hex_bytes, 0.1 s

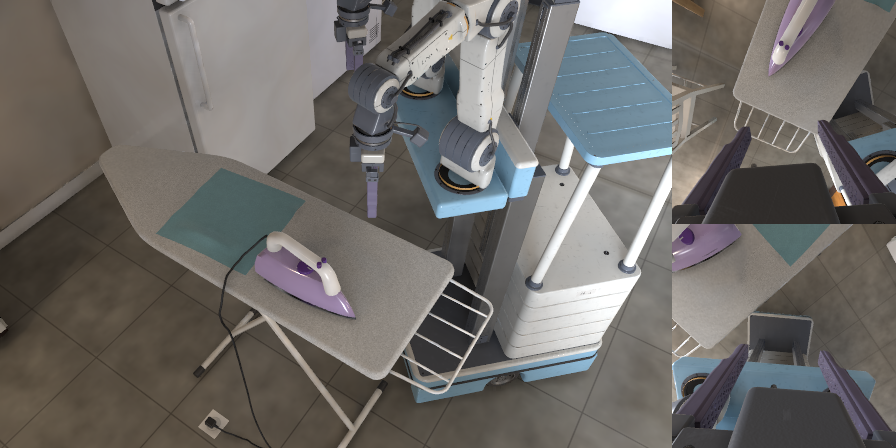R 20 758 1131, 0 100 0, -19 0 98, 80. L 47 784 768, 1 100 0, 5 0 100, 76. Camera 2035, -2 75 66, 100 3 0

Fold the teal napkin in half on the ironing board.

8008008008008008000008D78298BD7EB80B8DE0CD
